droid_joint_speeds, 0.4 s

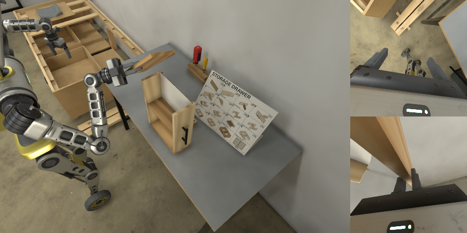R joints 33 22 -25 129 138 76 84, 514 -260 472, 86 -44 25, 18 72 67, 15. L joints 68 100 -75 116 91 -83 52, 299 460 202, 0 0 -100, 59 -81 0, 105. Torso joints 477. Base. Camera 244 -882 1001, 36 48 -80, 80 -60 0

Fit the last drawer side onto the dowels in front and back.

[0.00, -0.31, 0.48, -0.21, 0.08, -0.01, 0.74, 1.00, 0.00, 0.00, 0.00, 0.00, 0.00, 0.00, 0.00, 0.05, -0.001, 0.000, 0.000, 0.000]
